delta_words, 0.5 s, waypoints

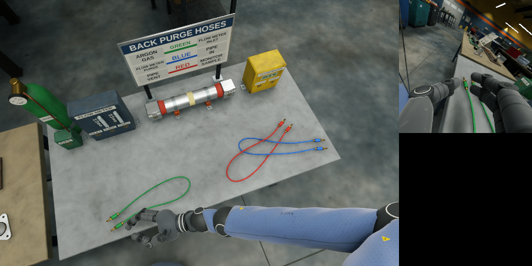R -243 904 -7, -93 34 -13, -27 -43 86, 20, tips 0 -22 177, 15 20 178, -15 20 178. Base. Camera 992, -1 92 38, 100 1 0

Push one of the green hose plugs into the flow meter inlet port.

R left 41 down 31 away 5 tipaway 0 open 1t500499500i500500500m500500500 B500500500
